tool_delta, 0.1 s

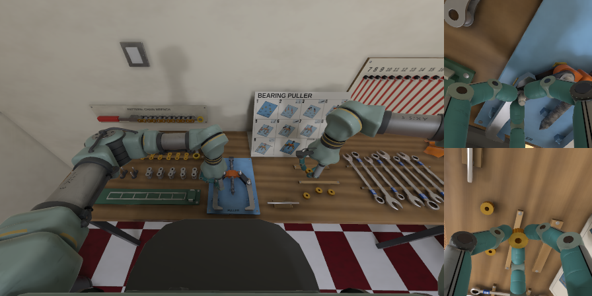R 332 469 324, 0 100 0, 32 0 95, 19, tips 0 -17 146, 15 9 147, -16 9 146. L -30 533 313, 0 100 0, 51 0 86, 12, tips 0 17 133, 8 -5 132, -13 -9 133. Base. Head 0 46. Camera 566, 0 73 69, 100 0 0

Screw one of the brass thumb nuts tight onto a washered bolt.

R582482506500500483485t499511495i487492493m514493493 L503498474500500498505t500501500i506496500m499500500 B500500500
